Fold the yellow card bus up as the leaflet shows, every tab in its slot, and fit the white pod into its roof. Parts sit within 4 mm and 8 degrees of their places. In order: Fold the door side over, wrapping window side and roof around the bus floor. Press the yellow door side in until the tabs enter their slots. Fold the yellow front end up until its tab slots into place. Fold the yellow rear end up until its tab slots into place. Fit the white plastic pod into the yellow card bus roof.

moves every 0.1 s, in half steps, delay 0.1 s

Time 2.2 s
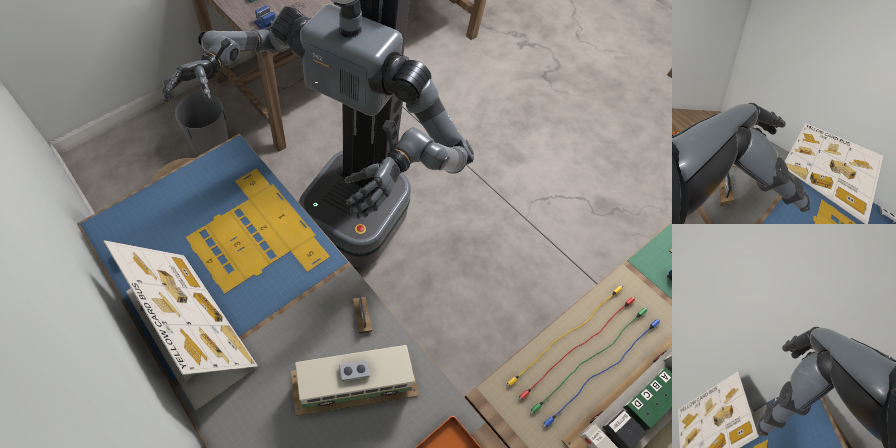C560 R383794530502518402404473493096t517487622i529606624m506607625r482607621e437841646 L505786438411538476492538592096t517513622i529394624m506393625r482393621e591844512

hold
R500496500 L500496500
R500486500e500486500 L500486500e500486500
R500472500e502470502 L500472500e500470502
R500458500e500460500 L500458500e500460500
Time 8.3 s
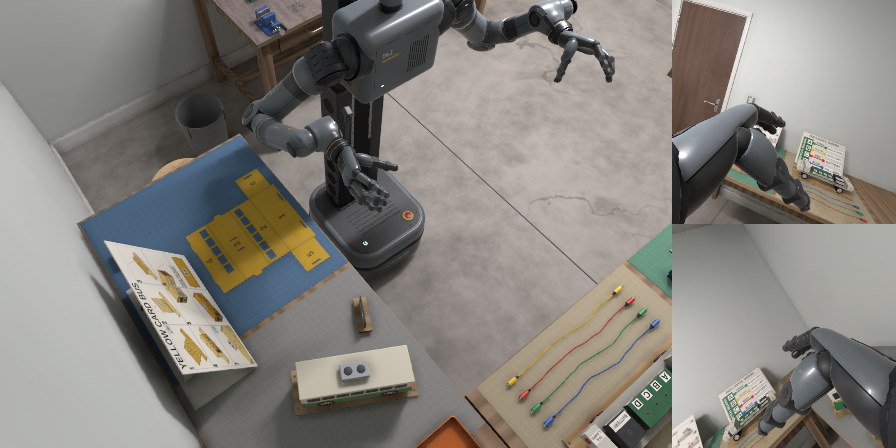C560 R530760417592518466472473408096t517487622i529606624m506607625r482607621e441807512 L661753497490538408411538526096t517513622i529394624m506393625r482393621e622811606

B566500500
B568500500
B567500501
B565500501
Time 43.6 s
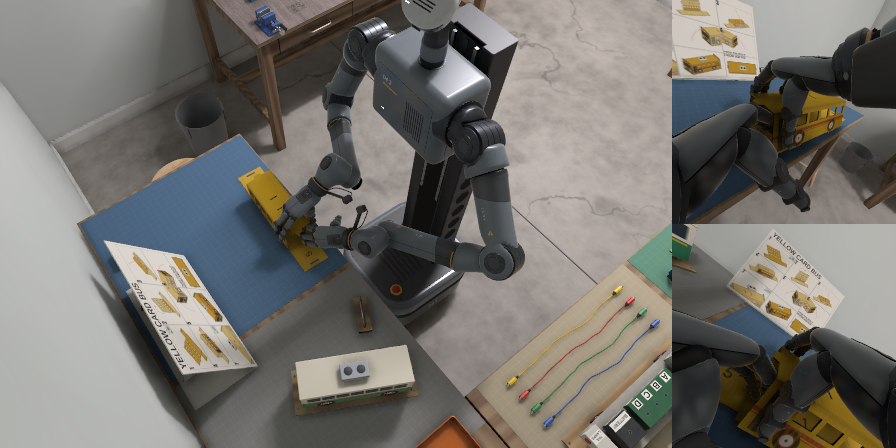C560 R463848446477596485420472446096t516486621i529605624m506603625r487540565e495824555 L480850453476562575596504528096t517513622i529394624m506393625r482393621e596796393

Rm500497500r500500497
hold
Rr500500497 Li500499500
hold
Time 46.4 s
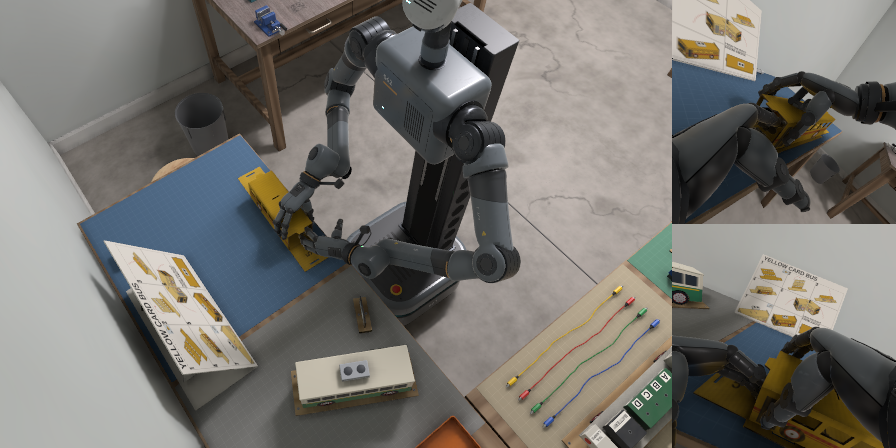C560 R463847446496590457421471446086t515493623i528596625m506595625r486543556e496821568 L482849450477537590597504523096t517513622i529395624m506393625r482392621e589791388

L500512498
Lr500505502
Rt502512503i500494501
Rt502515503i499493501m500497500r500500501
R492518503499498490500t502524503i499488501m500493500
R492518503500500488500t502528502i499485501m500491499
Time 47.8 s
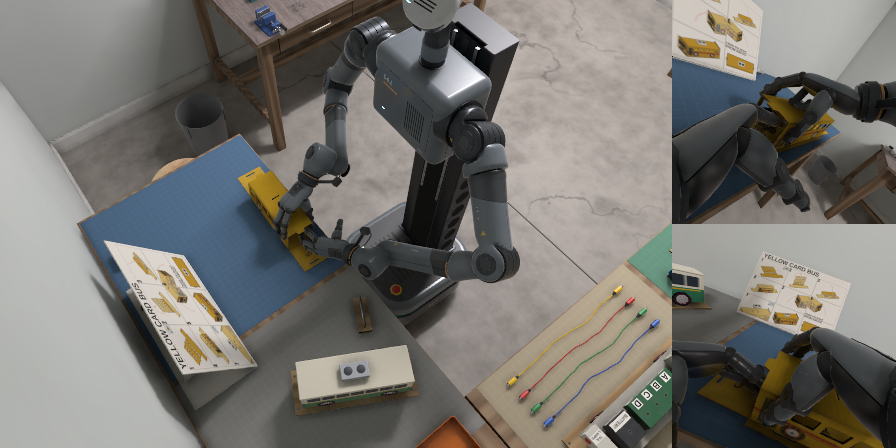C560 R463847446498591458421473446083t515495624i528596625m506594625r486543556e496821568 L481849450477537590597504523096t517513622i529395624m506393625r482392621e589791388

R492522501492500501500e510500511
R492522499494500501500e507500509 L502512498
R490522499
R490522499494500499500 Lr501507502
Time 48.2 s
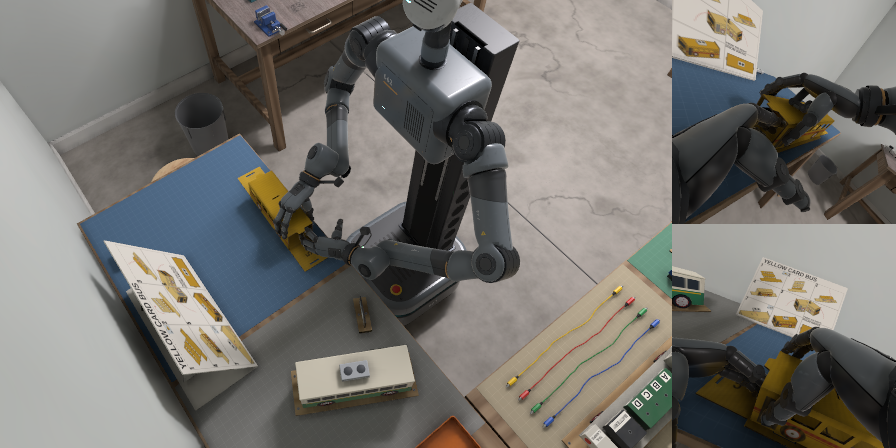C560 R463847446496590456421470446084t516495624i528596625m506594625r486543556e496821569 L482849450477537590597504523096t517513622i529395624m506393625r482392621e589790388

hold
hold
R490520499498502500500t501520502i499489501m500494500 L498508500503500492500r501508502
R492518499500502502500t500507501i500496500m500498500 L494504503505498493500
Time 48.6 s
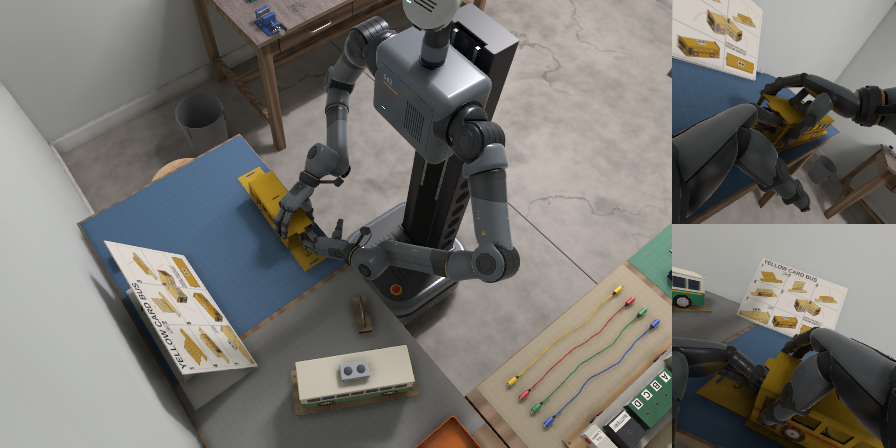C560 R463847446496590456422470446084t516495624i528597625m506594625r486543556e496821569 L482849450477537590597504523096t517513622i529395624m506393625r482392621e589790388

R492516497503504504500t500499500i500501500m500501500 L491500507507498495500
R494512499505504505500t500499500i500501500 L490500514
R496508499507504507500t500499500i500502500m500502500 L490504512503500495500
R498504498509504507500t500499500i500502500m500503500 L493510507501500496500r500501500
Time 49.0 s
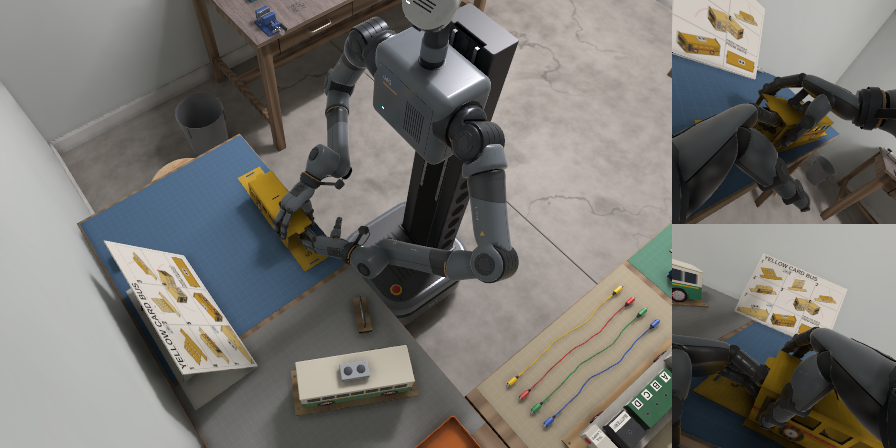C560 R463848446491592462421470446089t516492623i528599624m506596625r486543557e496822567 L480849452477535591597501524096t517513622i529395624m506393625r483399622e589792389

R497500496509504507500t500496499i501506500m500508500r500499501 L497514505493500495500r500498500
R499498496511504504500t500496499i501507499m500510500r500498505 L499514506487500494500r500496499
R499496496511504504500t501497499r500497507 L499514508484500490500r500495499
R499494496511504506500r500498507 L499514508482500488500r499493499
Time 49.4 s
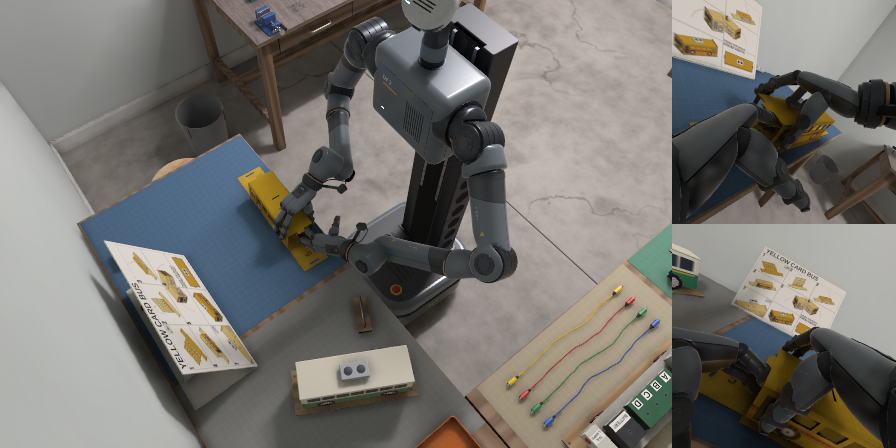C560 R463848446487594469421471446096t516487622i529605624m506604625r487541559e496823563 L479849452477541588597503524096t517513622i529395624m506393625r483400622e590793389

R500496498511504506500r500499505 L499516508480500489500r499493498
R500496498511504506500t501502501 L499516506478500489500r499492498
R499498496513504506500i500503499r500500502 L497516507480500489500r499491498
R499498496513504506500t501504502i500504499 L497516505482500488500r499491498
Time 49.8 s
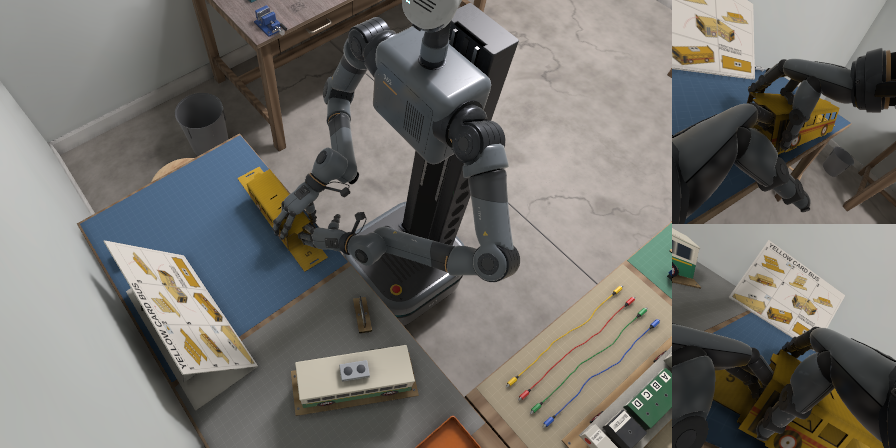C560 R463846447481596477421471446096t517483620i529604624m506606625r487540566e495824558 L479849454478555581597503524096t517513622i529395624m506393625r483398622e591794391

R497500496509502505500t501505502 L496516503484500490500r499490498
R495502497507502503500t501505502 L496516501488500490500r499489497
Rt501506502i500499500 Lr499489497
R495504497 L498516498i500498499r499490497
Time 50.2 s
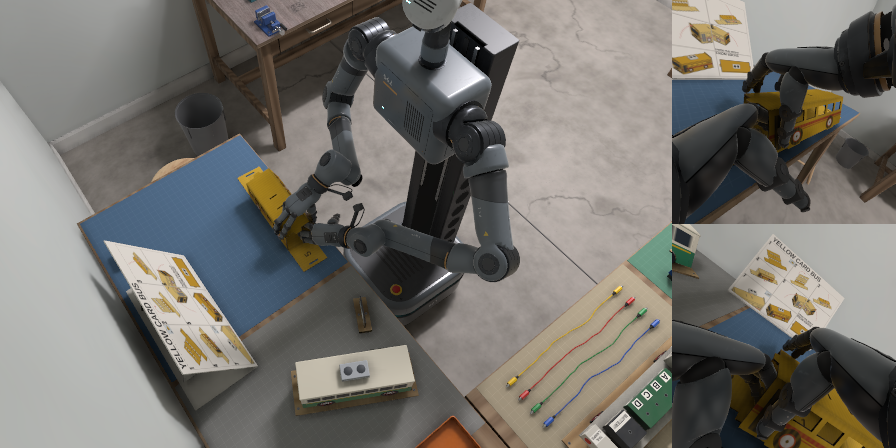C560 R464845446478596485421473445096t517485621i529607623m506606625r487540567e495824555 L479850455480563575597503524096t517513622i529395624m506393625r482394621e591795391

Rt501506502
Rt501506502 Li500497499
Rt501507502 Lr499492498
Rt500502501
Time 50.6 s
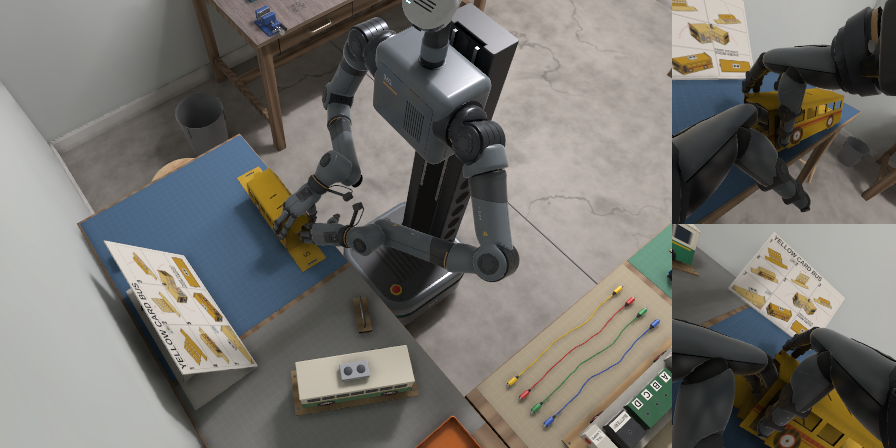C560 R464845446478596485421473445096t516485621i529606623m506606625r487540567e495824555 L479850455480563575597503524096t517513622i529394624m506393625r482392621e591795391

Rt501502501
Lr499494498
R496502499 Lr499495498
Rt501504501 Li500501500
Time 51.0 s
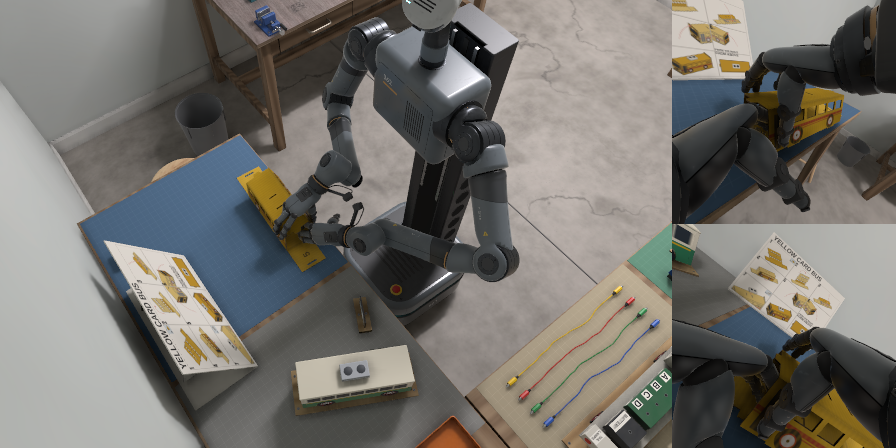C560 R464845446478596484421473445096t516485621i529606623m506606625r487540567e495824555 L479850455480564574597503524096t517513622i529392623m506393625r482391621e591795391

Rt502505502
Li500501500r500496498
hold
Rt501505502 Li500501501r500497499
Li500502501
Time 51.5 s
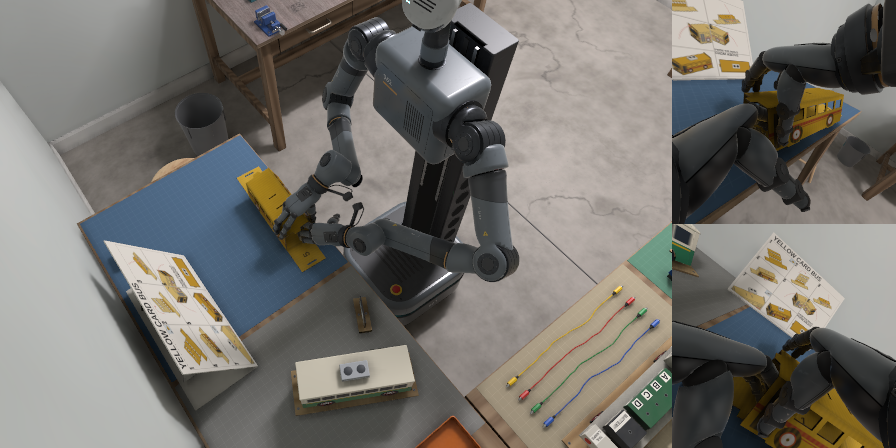C560 R464845446478596484421473445096t517486621i529606623m506606625r487540567e495824555 L479850455480564574597503524096t517513622i529393623m506393625r482391620e591795391

R496506499 Li500501501r500497499
R494508499500502502500 Lr500497499
R492512499i500499501
R492514499500504500500t501505502i500500501 Lr500498500
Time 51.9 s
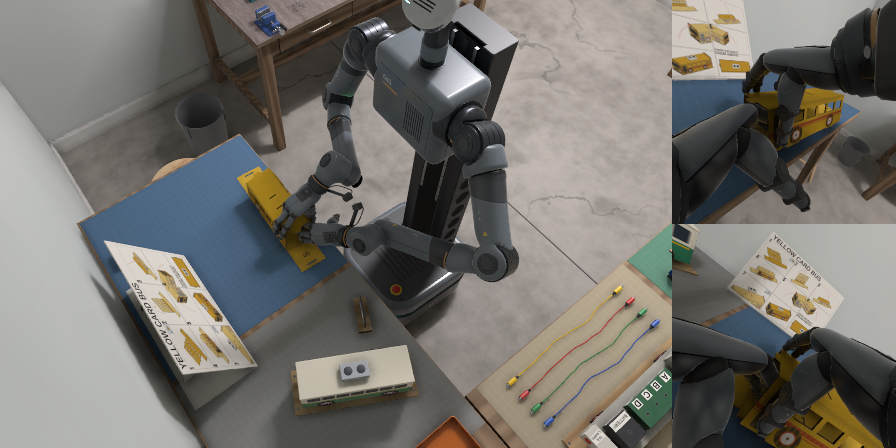C560 R463846447477596485421473446096t517486622i529606623m506606625r487540566e495824555 L479850455480564575597503524096t517513622i529395624m506393625r482392620e591795391

R490514499
R492514499t501506502e494498503
Ri500501500 Lr500499500
R492512499498502500500 Li500499499
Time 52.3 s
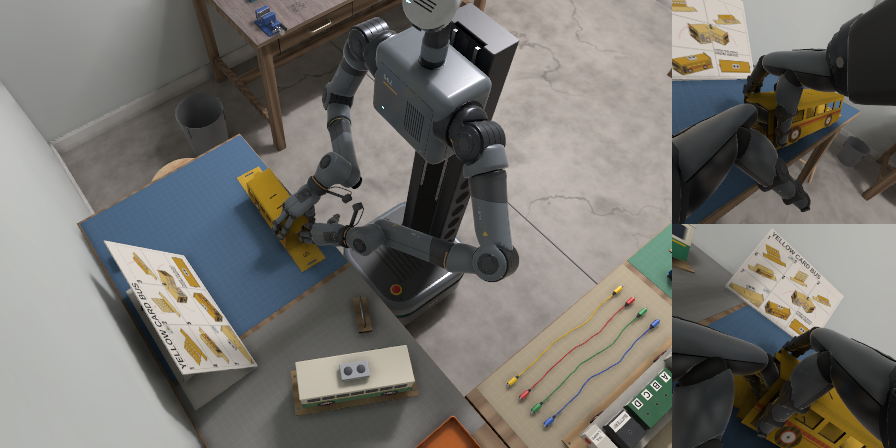C560 R463847447477596485420473447096t517486622i529606624m506606625r487540565e494824555 L479850455480564574597503524096t517513622i529395624m506393625r482392621e591795391

Rr500500502 Li500498499
R494512501
R494512501500500500500t500504501i499494501m500498499 Lr500499500
Rt500502501i499491502m500492500r500500502 Li500497499r500499500
R494512501i499492501m500489500 Li500496499r500501500
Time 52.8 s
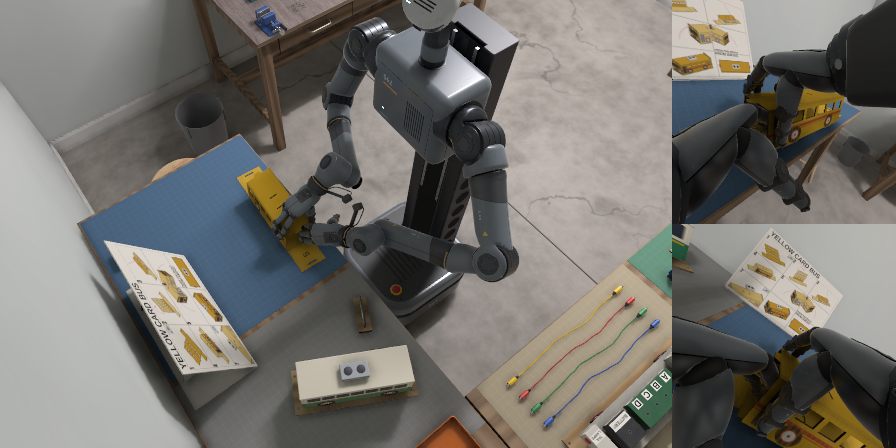C560 R463847447477596485420473447096t517486621i529603624m506604624r487540565e494824555 L479850455480564574597503524096t517513622i529396624m506393625r482392621e591795391

Rt500504501i500498501m500500501
R498512502t499509503i500497501m500502500r500500501 Li500497499
Rt499513503i500496501m500501500r500501498 Li500497499
Rt499510503m500498500 Lr500502501
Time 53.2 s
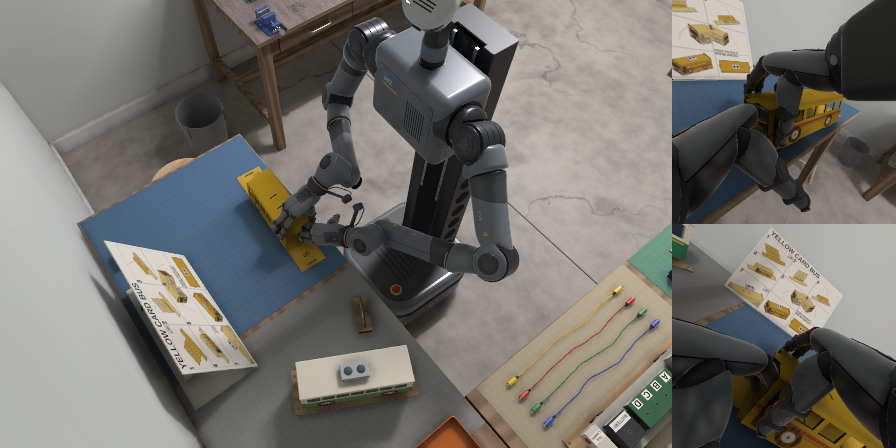C560 R463847447477596485420473447096t517486622i529603624m506602625r487541566e494824555 L479850455479563574597504524096t517513622i529394624m506393625r482391620e591795391

Ri500494501r500500497
R496510501t500509503i499492502m500494500r500500497 Lr500503502
Rt500511503i499489502m500494500
Rr500500497
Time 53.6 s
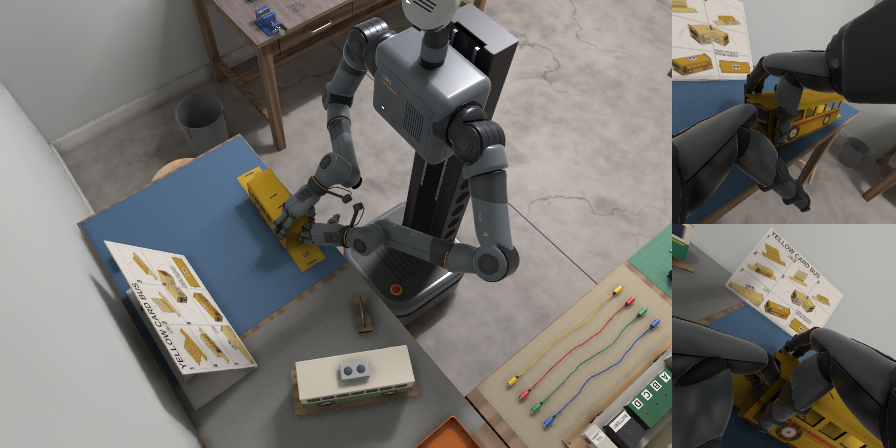C560 R463847447477596485420473447092t517491623i529601624m506600625r487542561e495824555 L479850455479564574597504524096t517513622i529392623m506393625r482392621e591795391

Lr500503501
Rr500501497
L500514498501500492500i500501500
Lr500503501
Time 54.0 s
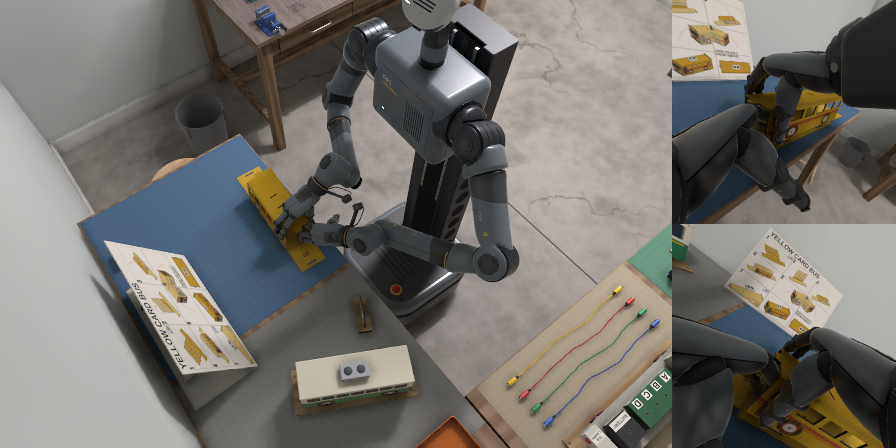C560 R463847447477596484420472447089t517493624i528599625m506599625r487542559e495824555 L479850455479564574597504524096t517513622i529392623m506393625r482392621e591795391

Rt500506501m500496500r500501498
hold
Li500499500
Lr500504501
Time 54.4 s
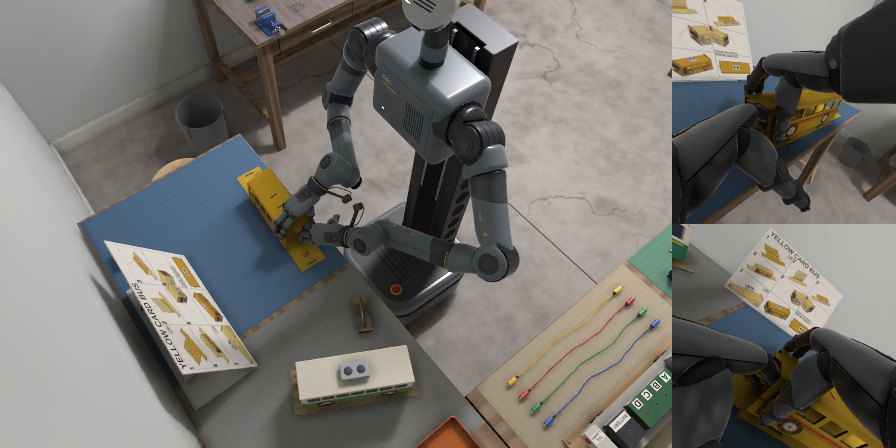C560 R462847447477596484420472447088t517494624i528599625m506598625r486543556e495824555 L479850455479564574597504524096t517513622i529394623m506393625r482392621e591795391

hold
hold
R496508501501500496500 L500514500
R494506501501498490500
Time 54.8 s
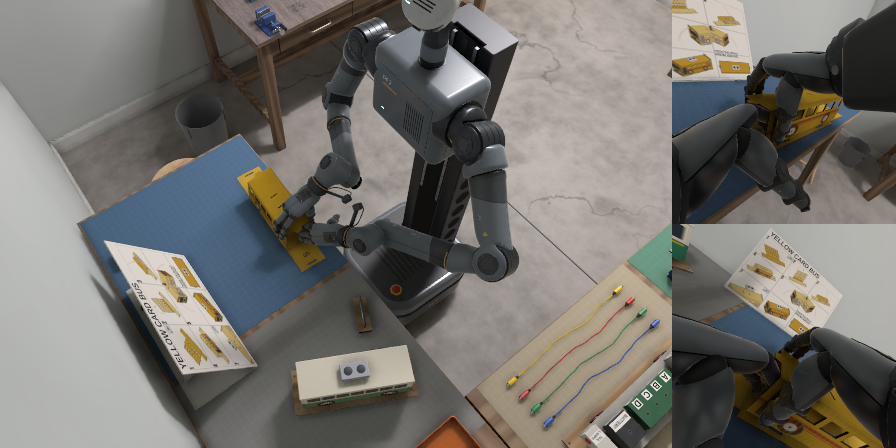C560 R463847447477596484420472447087t517494624i528598625m506597625r486543556e495824555 L479850455479564574597504524096t517513622i529394623m506393625r482393621e591795391

R492506499498496486500 L502514500503500492500
R490504498495496482500 L502514498507500493500
R490504499491496483500 L501514496513500494500
R490504501488496486500 L503514493519500495500
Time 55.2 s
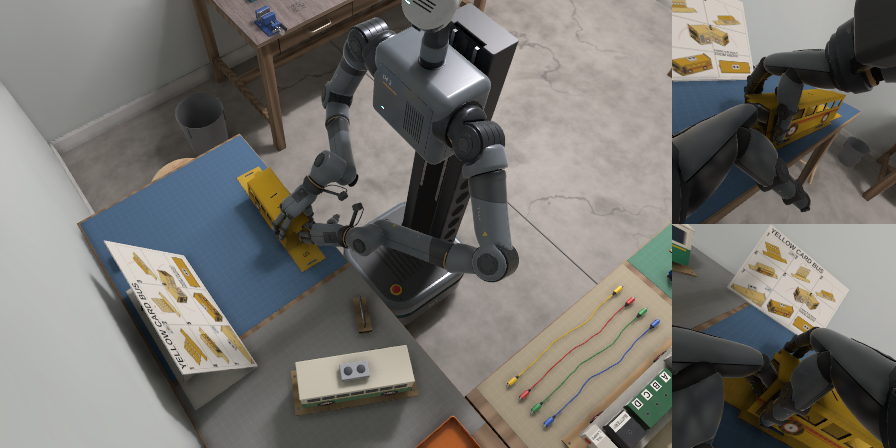C560 R462847446489597480418480446087t517493623i528596625m506596625r486543556e494824557 L479850454479561576597503524096t517513622i529393623m506393625r482393621e591794391

R490506503486496486500t500506501i500495500m500500501 L505514493524502496500
R490508503484496486500 L503514492524502498500
R491508505482496485500t500506502 L503514492526500498500
R491508505480496485500m500499500 L503514492526500496500
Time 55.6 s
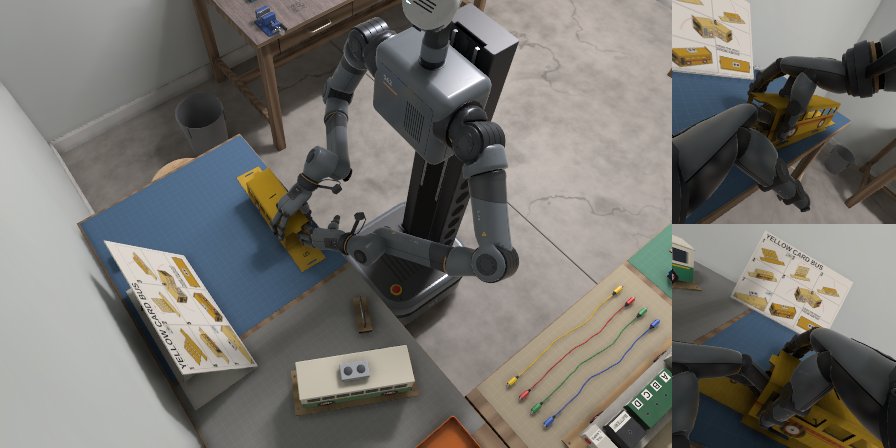C560 R461847446497595470418480446087t517493623i528596625m506596626r486543556e495823562 L479849453479549584597504523096t517513622i529394623m506393625r482393621e589792389

R491508505484496488500 L501512494519500495500
R493512507488498490500 L501512496514500496500
R493512505 L502512498509500495500r500504502
Lr500504502
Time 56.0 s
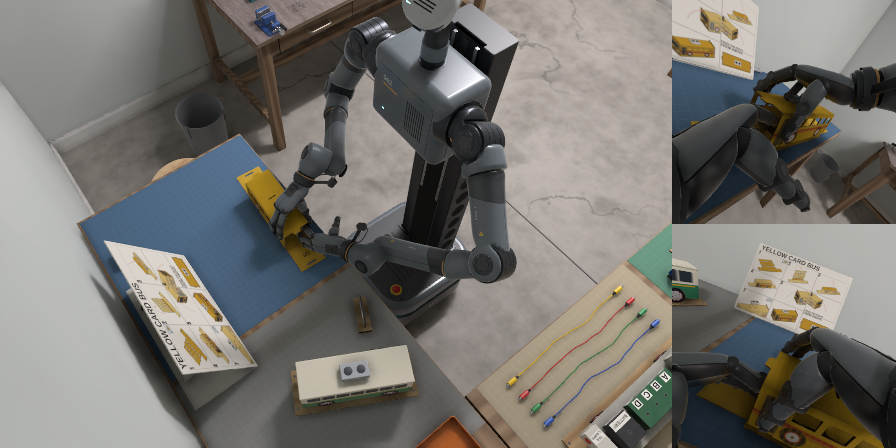C560 R461846446503592461418480446090t517490623i528597624m506596626r486543556e496822565 L480849452478538590597504522096t517513622i529394623m506393625r482392621e587791388

hold
Lr500505501
hold
R495516505
R494520503497500496500
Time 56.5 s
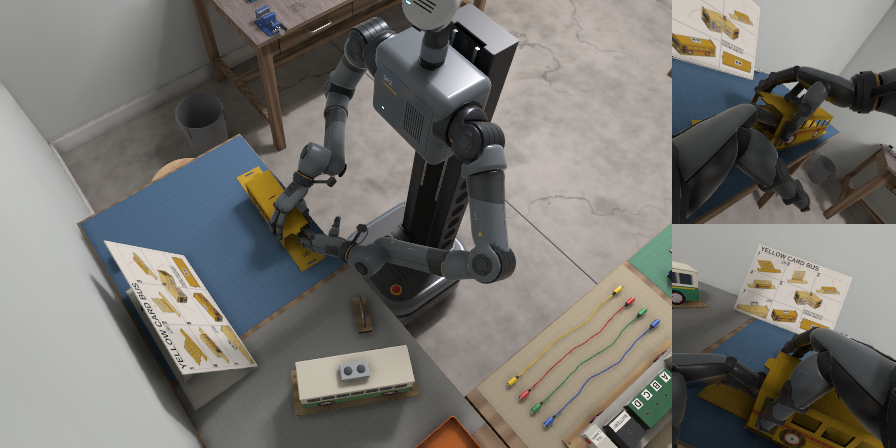C560 R461847446503592461419479446090t517490623i528597624m506596625r486543556e496822565 L480849452478538590597504522096t517513622i529394623m506393625r482393621e587791388

R494522503
R497524505
R497522505499500494500
hold
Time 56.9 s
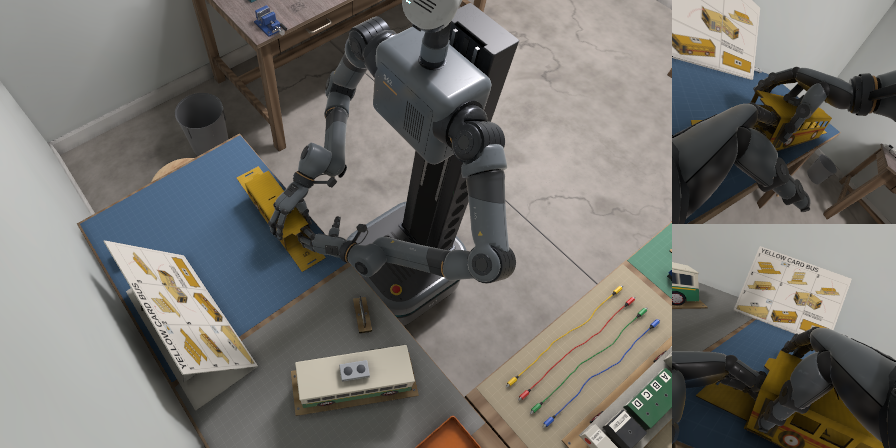C560 R461847446502592460419478446090t517490623i528598624m506596625r486543556e497822565 L480849452478538590597503522096t517513622i529394623m506393625r482392621e587791388

Rt500511502 L500512500r501506501
hold
R496522503t500513503i499492502m500497500r500499501
Rt500521504i499488502m500493500
Rt500527504i499485502m500490499
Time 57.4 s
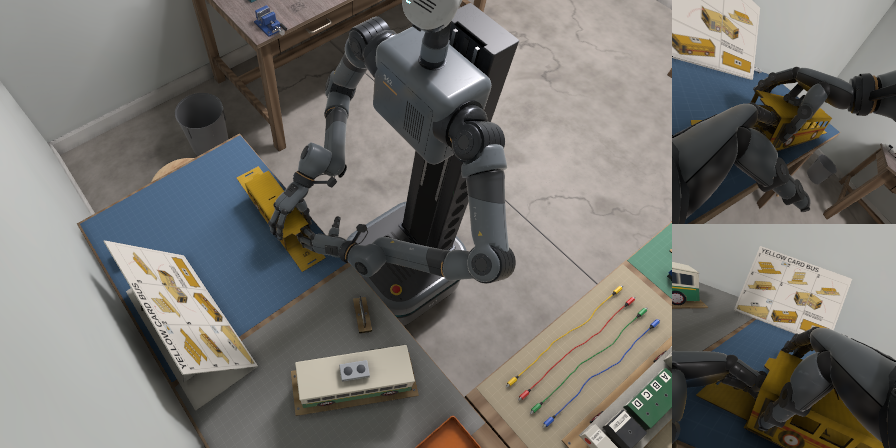C560 R461847446502592460419478446089t517491623i528598624m506596625r486543556e497822565 L479849452478538590597504522096t517513622i529394623m506393625r482393620e587791388

R496524503497500496500t500527504i499484502
R496524503496500499500t501528503i499482501m500489499 Lr501506502
R496526503494500503500i499483501m500490499r500500499e512500512
R494526501491500507500
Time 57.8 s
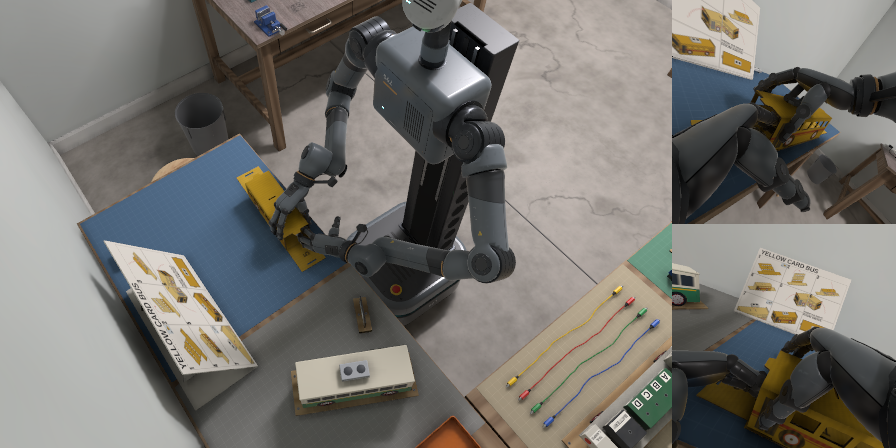C560 R461847446500591459420476446087t517492623i528597624m506595625r486542557e498822566 L480849452478538590597503522096t517513622i529394623m506393625r482392621e587791388

R492526501491500507500
R492526499493500507500 Lr501507502
R492526499
Lr501508503
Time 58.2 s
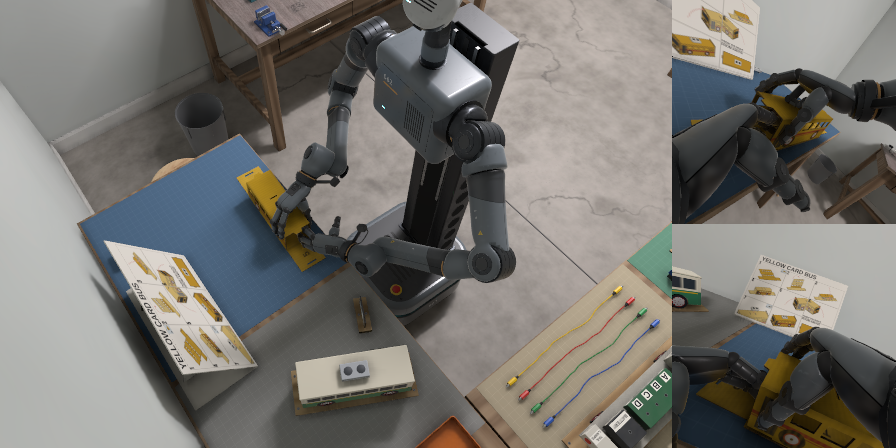C560 R461847446497590457421472446087t519491623i528596624m506594625r486542556e499822567 L480849452478538590597503522096t517513622i529394623m506393625r482392621e587791388

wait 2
R488526498494502501500t499532503i499484501m500490499
Rt499533503 Lr501508502
R485524496496502499500i499483501m500489499
hold
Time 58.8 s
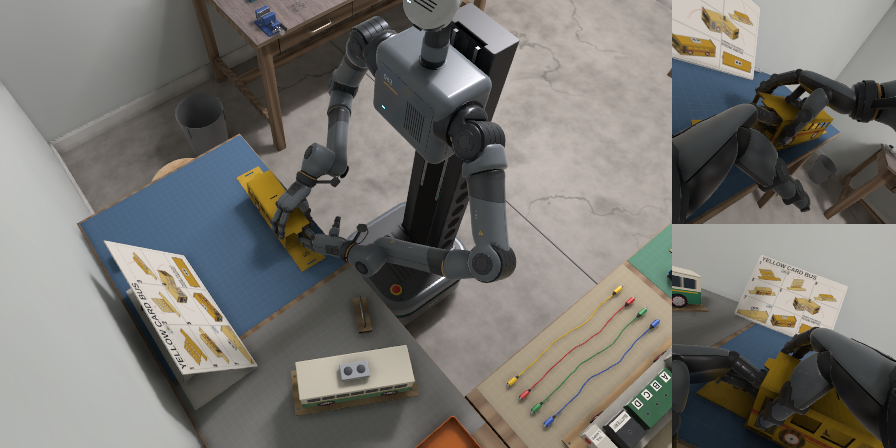C560 R461847446498590457421473446086t518492623i528596625m506594625r486542556e498822567 L480849452478538590597504523096t517513622i529394623m506393625r482392621e587791388

R485524496496502499500
hold
Lr501508501
R492524501495500497500
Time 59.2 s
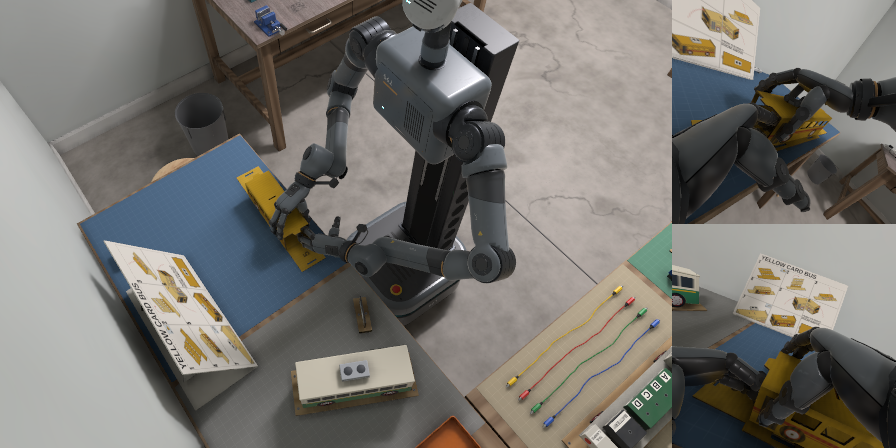C560 R460847445497590457421472446084t518494624i528596624m506593625r486542556e498823566 L480849452478538590597504522096t517513622i529394623m506393625r482394621e587791388

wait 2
Rt499528502i499485501m500492499 Lr501507502
Rt499521503i499488502m500495500
R494522501t499516503i499491501m500497500
Rt499513502i499492501m500499499
Rt499511502i499493501m500499499 Lr501506502
